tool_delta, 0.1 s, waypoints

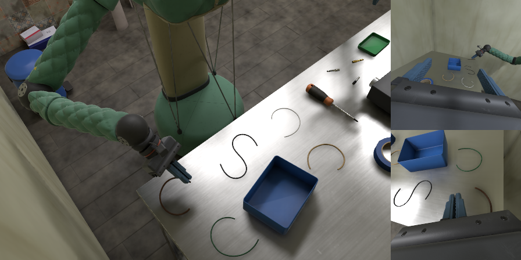R -104 945 476, 63 68 -37, -51 0 -86, 3. L 505 690 854, -61 7 -79, -78 11 62, 110. Camera 1869, -7 83 56, 100 8 0

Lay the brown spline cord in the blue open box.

R523512483499499501497 L500500500
